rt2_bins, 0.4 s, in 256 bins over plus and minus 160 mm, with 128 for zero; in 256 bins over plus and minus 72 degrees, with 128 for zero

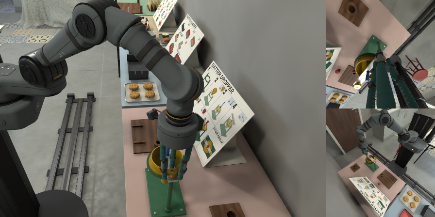R 564 -303 962, 0 0 -100, -19 -98 0, 37. Base. Camera 426 -753 1541, 17 78 -60, 98 -18 5

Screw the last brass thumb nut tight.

0 128 129 129 128 128 118 255 128 128 128
